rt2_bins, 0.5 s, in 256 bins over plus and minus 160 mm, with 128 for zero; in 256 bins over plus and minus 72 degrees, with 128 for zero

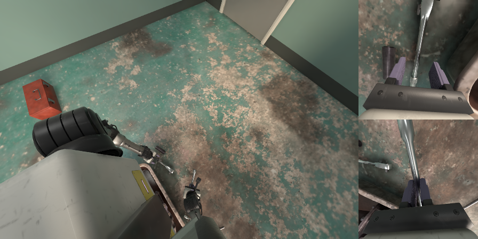R 180 -113 220, 24 20 -95, 64 -77 0, 12. L 57 210 86, 12 -32 -94, -94 -34 -1, 55. Base. Camera 192 46 1143, 21 30 -93, 82 -58 0

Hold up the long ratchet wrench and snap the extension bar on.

0 128 128 128 128 128 128 255 129 120 98 127 129 128 152 128 128 128
